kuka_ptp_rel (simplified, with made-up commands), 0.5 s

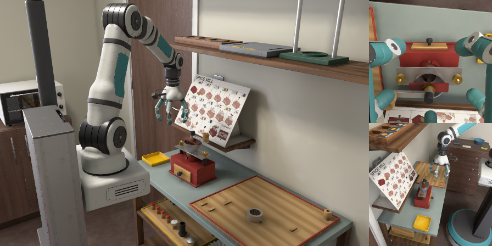R joints -37 17 105 0 58 -10, 462 309 331, 0 0 -100, 68 73 0, 95, tips 0 -56 147, 53 -17 147, 33 45 147, -33 45 147, -53 -17 147. Torso joints 811. Camera -193 -948 818, 46 82 -34, 87 -49 0

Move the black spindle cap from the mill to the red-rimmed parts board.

PTP_REL {A1 1.05, A2 3.49, A3 -3.49, A4 -0.01, A5 0.08, A6 2.46}
GRIP(87.2)
SET_thumb({thumb_x 0.0, thumb_y 6.7, thumb_z -0.3})
SET_index({index_x -5.4, index_y 2.0, index_z 0.0})
SET_middle({middle_x -3.7, middle_y -5.1, middle_z -0.1})
SET_ring({ring_x 3.7, ring_y -5.1, ring_z -0.1})
SET_little({little_x 5.4, little_y 2.0, little_z 0.0})
